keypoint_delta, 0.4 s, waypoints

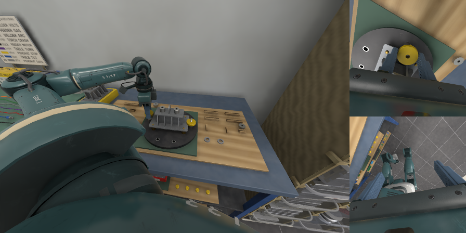R 325 97 -42, 0 100 0, 66 0 -76, 110. L -124 343 439, -1 100 0, -9 0 100, 43. Base. Head 49 40. Camera 440, 0 64 77, 100 0 0

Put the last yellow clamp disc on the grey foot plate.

L498521501503501488502500508 B500500500
